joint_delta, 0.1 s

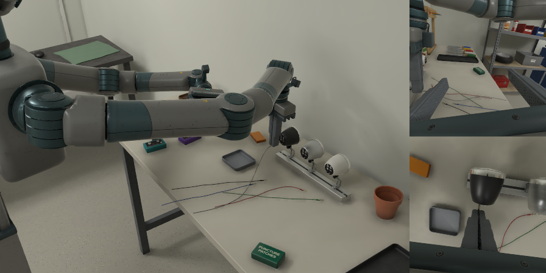R joints 79 27 -80 58 83 -86 36, 770 -246 107, -1 8 -100, -10 -99 -8, 2. L joints 61 14 -66 60 -41 70 -70, 638 -127 200, -34 -93 -15, -91 29 30, 128. Torso joints 741. Camera -169 -1181 912, 50 71 -50, 79 -61 -7

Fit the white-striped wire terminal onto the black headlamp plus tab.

R502488501471492513483498 L501498500494501503498500
